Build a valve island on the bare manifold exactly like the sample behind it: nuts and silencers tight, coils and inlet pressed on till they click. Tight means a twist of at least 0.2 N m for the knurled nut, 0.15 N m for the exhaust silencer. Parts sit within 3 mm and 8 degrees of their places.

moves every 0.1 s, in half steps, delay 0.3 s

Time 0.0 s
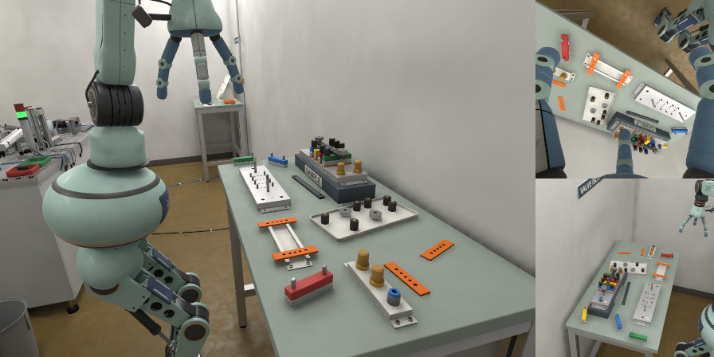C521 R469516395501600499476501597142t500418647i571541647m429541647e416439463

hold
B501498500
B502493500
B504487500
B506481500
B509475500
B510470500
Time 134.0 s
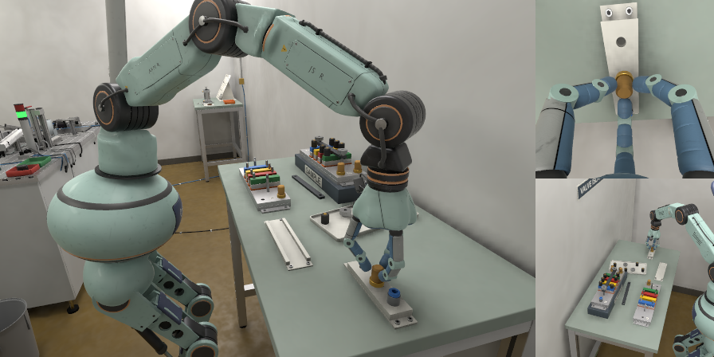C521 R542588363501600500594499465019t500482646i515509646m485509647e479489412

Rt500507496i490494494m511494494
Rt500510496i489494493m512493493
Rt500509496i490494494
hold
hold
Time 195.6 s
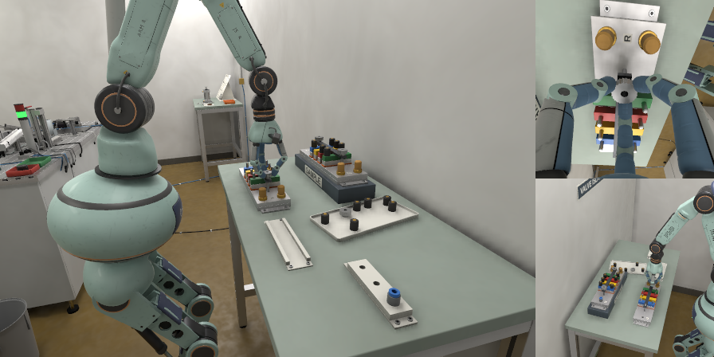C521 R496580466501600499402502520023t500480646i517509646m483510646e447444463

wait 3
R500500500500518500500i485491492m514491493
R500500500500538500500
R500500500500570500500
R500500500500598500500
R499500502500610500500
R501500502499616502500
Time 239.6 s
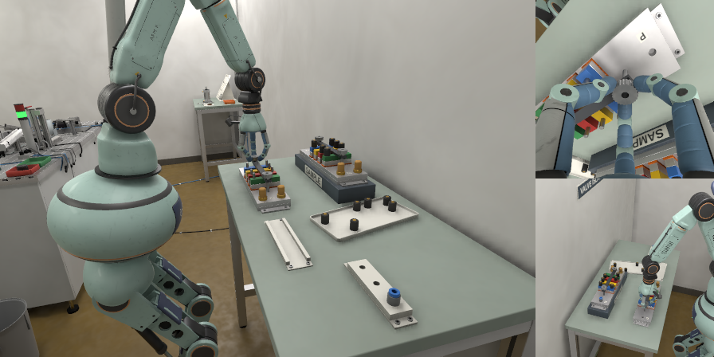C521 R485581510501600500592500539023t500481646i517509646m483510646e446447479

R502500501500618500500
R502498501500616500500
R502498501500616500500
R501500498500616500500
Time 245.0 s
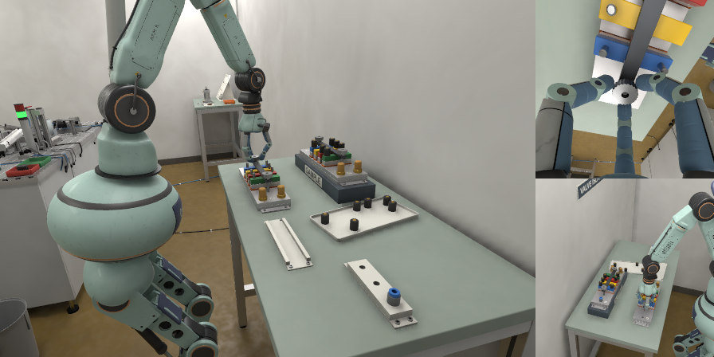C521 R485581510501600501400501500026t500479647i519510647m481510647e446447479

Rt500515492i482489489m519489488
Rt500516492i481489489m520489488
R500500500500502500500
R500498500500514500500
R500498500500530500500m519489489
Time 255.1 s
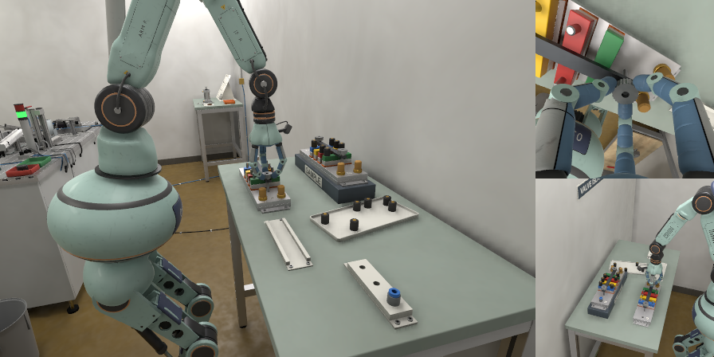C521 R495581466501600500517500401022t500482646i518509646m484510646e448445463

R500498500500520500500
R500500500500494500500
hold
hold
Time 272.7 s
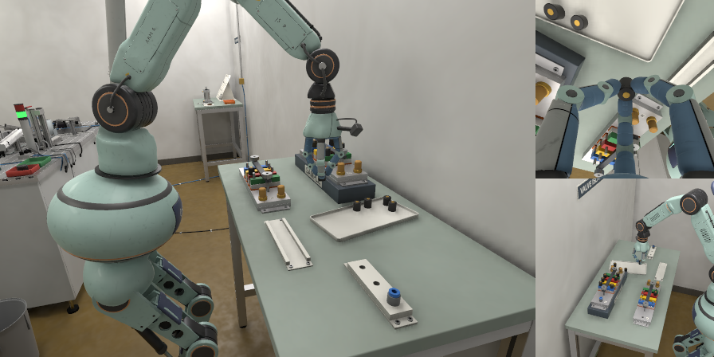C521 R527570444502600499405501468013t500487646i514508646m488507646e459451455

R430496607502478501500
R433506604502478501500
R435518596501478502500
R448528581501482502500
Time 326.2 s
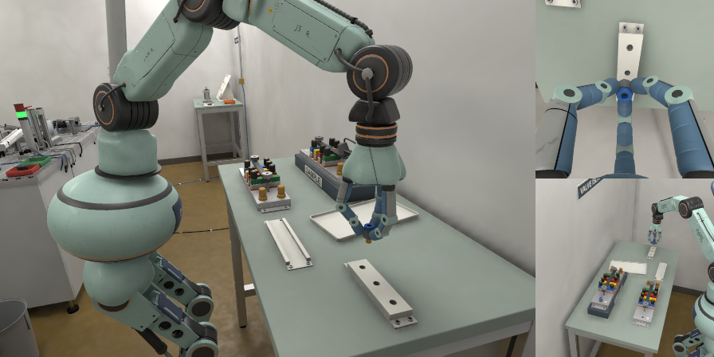C521 R536570375501600498599498484014t500485646i513508646m487507646e470468424

R455468622501472502500
R456472625502472501500
R457476623502472501500
R454480626501472502500
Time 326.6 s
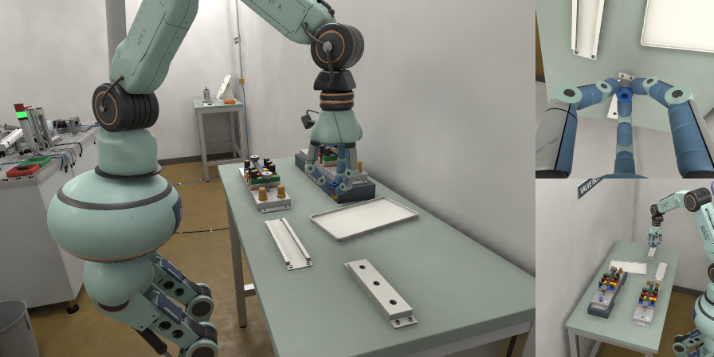C521 R527561401502600498600499505014t500485646i513508646m487507646e459453440

R454482626501472502500
R456486625503472503500
R456490625503472503500
R455492627502472501500
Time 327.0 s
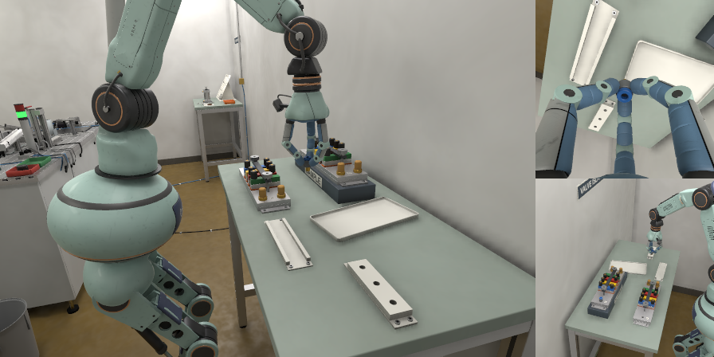C521 R517556428502600498597499525014t500485646i513508646m487507646e445444453

R454496626502472501500
R453500628501470502500
R456504625501472502500
R458512625504472501500
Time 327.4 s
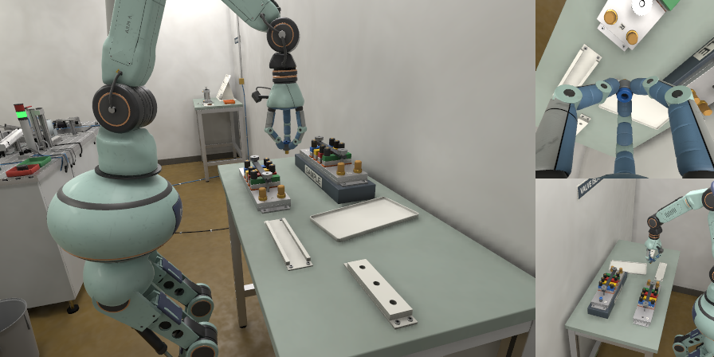C521 R507554455502600499589499545014t500485646i513508646m487507646e434439460

R455518627504472501500
R456524625502472501500
R457534623502472501500
R458550619504472501500
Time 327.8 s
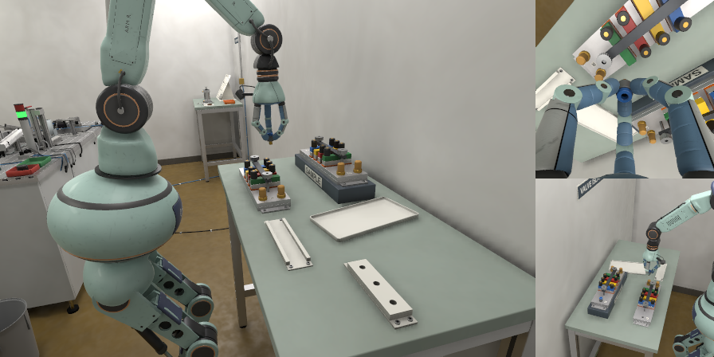C521 R496556483501600499578499563014t500485646i513508646m487507646e431439464

R462564610504472501500
R469580593502472501500
R475592572502474501500
R483584543502480501500
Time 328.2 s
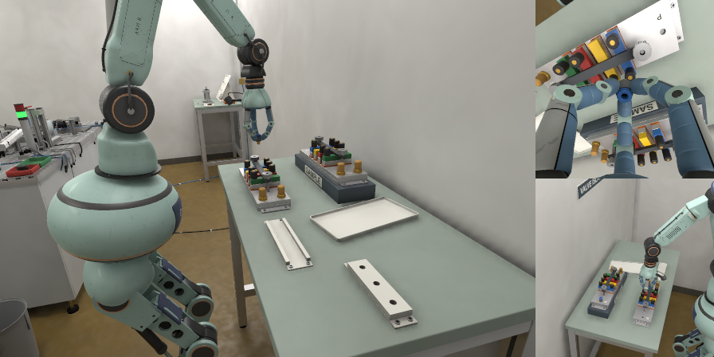C521 R487565508501600500563499578014t500485646i513508646m487507646e437442473

R492570521502484501500i481488488m519488488
R498546508
R501522502502498501500
R500508500t500514493i484489490m516490491
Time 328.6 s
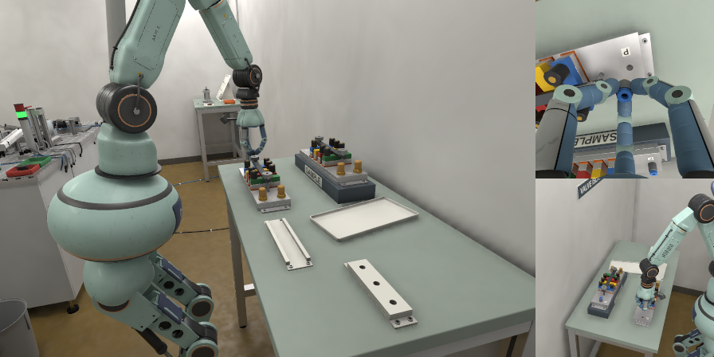C521 R482583521501600499548500588014t500485646i513508646m487507646e447450486

Rt500511494i487491492m513491493
hold
hold
R502502501
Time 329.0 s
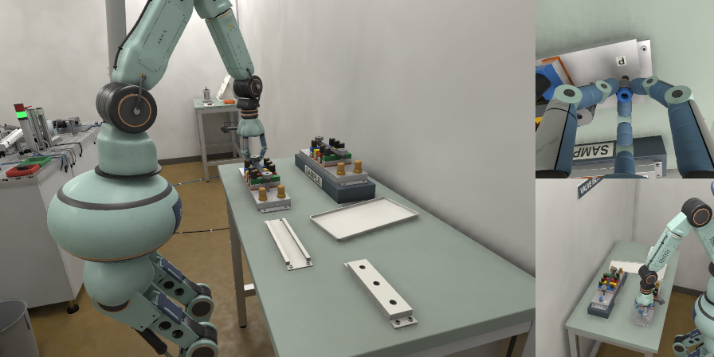C521 R482587522501600500546499589014t500485646i513508646m487507646e449451487

R501502502497500503500
R501504502
R501508502
R502512501
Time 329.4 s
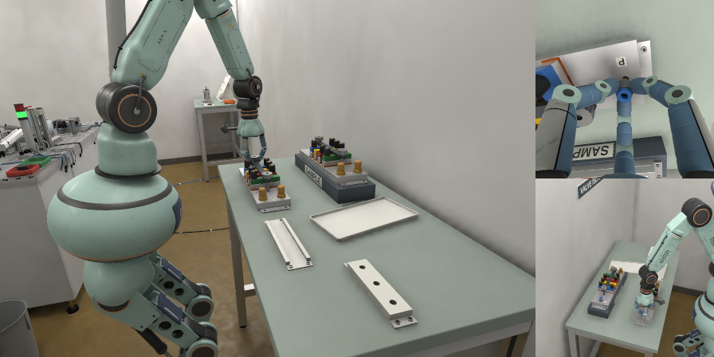C521 R482588522500600500546500589014t500484646i513507646m487507646e450452488

R500512500
R500512500
R500510500
R500506500
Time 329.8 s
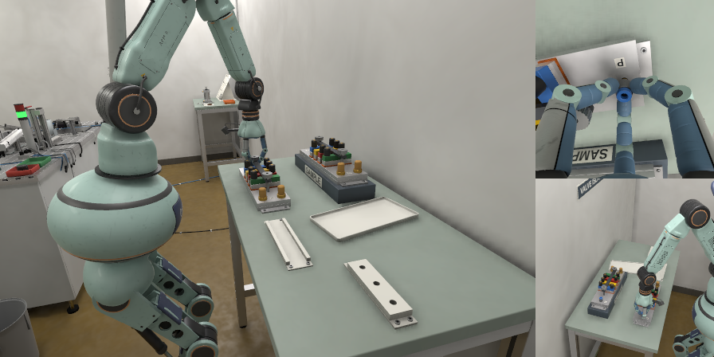C521 R482589522499600499546501589014t500484646i513507646m487507646e451453489

hold
R500502500t500513493i485491491m515491491
Rt500514493
R500500500
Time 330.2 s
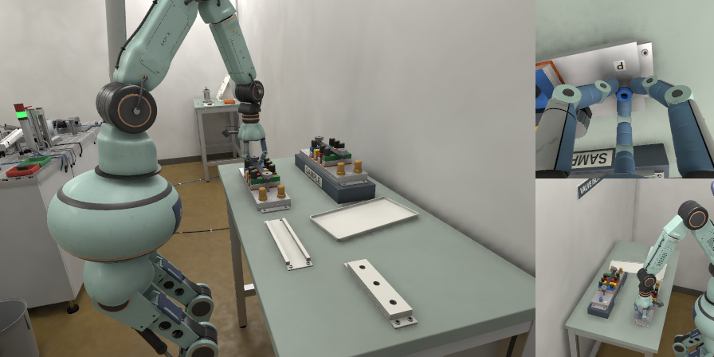C521 R482591522499600499546501589014t500484646i513507646m487507646e452454490

Ri484490490m516490490
Rt500514493
hold
hold
hold
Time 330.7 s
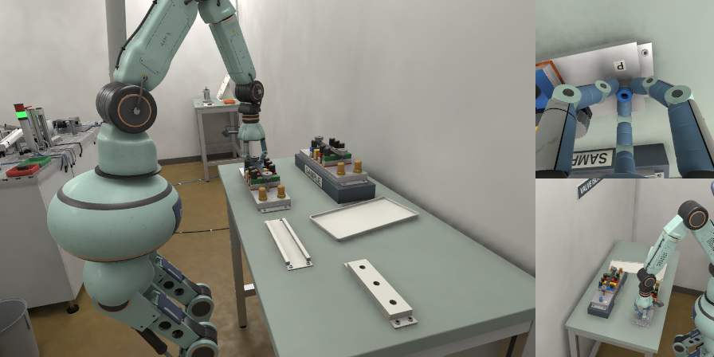C521 R482591522499600499546501589014t500484646i513507646m487507646e452454490

Rt500513493i485491491m514491491
R500504500t500512495i487492493m512491493
R500508500
R500512500t500513494i485491491m514491492
R500516500499500502500t500515492i483490489m516490490
R501520498t500517491i481489488m518489488
R501524498t500516492i480489488m520489487
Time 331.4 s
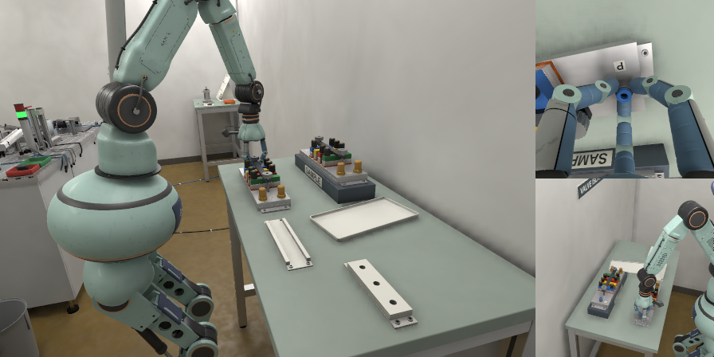C521 R482591522500600499546501589014t500484646i513507646m487506646e452454490

R498528499
R502500501
hold
R500504500
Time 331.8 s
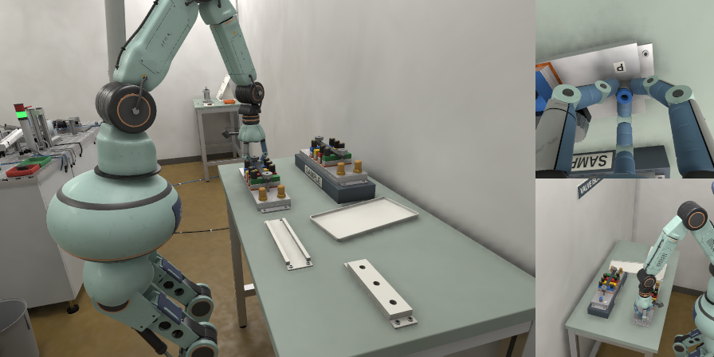C521 R482592522499600499547501588013t500484645i513507645m488506644e453455490

hold
hold
hold
R500502500t500512494i486492492m514492492
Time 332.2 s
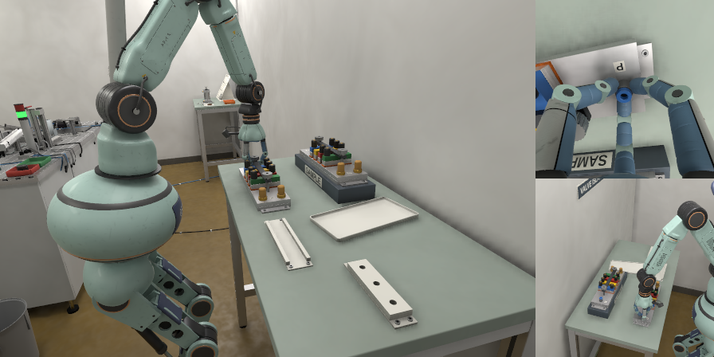C521 R482592522499600499547501588014t500484646i513507645m488506645e453454490

R500500500t500503498i496498498m504498498
Rt500499500i501501500m499501500
R501498498t500497500i503502500m497502500
R501490498i502501500m498501500
R500480500
R498466499
R498454499i501501500m498501500
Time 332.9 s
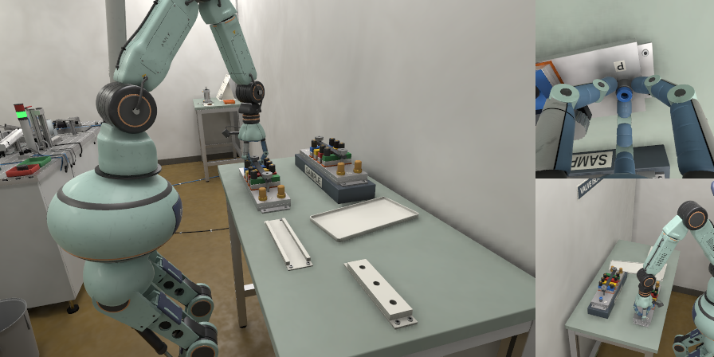C521 R482591522499600499547502588020t500481646i516509646m485508645e452454489

R500446500m498502501
R502442501t500499501i502501501m497502501
R500444500m498502501
R500450500
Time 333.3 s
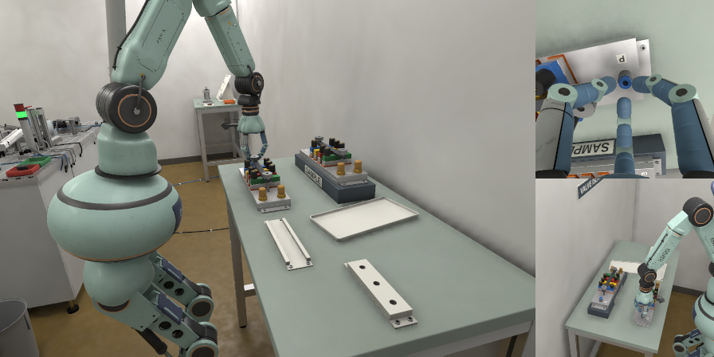C521 R482581522499600499546501589022t500480646i517509646m484508645e447449485

R500462500
R502476501
R501488502
hold
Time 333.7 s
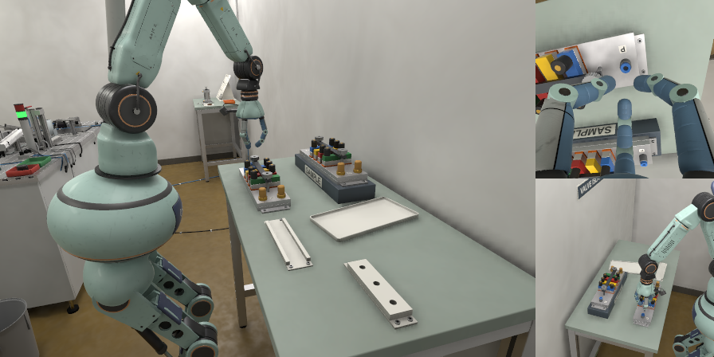C521 R482570522499600499546501589025t500479647i518510647m482510646e441445480

hold
hold
hold
hold
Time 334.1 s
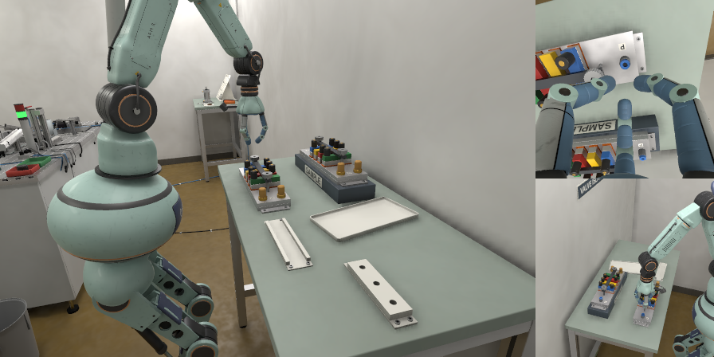C521 R482569522499600499546501589025t500479647i518510647m482510646e440444479

hold
hold
hold
hold
